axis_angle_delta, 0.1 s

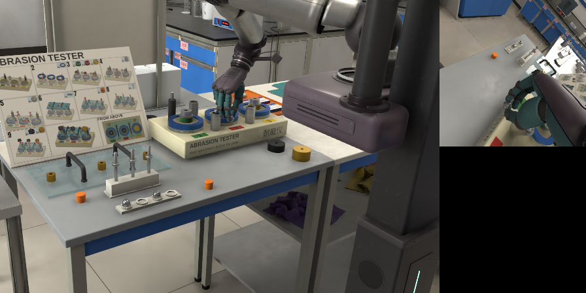R 469 42 125, 0 0 -100, -29 96 0, 8, tips 15 36 124, 24 63 126, 6 55 123, -10 43 56, -22 41 51. Base. Camera -577 876 584, 73 -56 -39, -59 -81 6

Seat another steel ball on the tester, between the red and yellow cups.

position: 2.7 -5.6 1.3; rotation: -0.03 -0.01 -1.00 13.0; gripper: 0.0; thumb: 0.3 1.2 -0.3; index: -0.2 -1.2 -0.4; middle: 0.0 -0.1 -0.1; ring: 0.0 0.0 0.0; little: 0.1 -0.1 0.1
base: 0.0 0.0 0.0
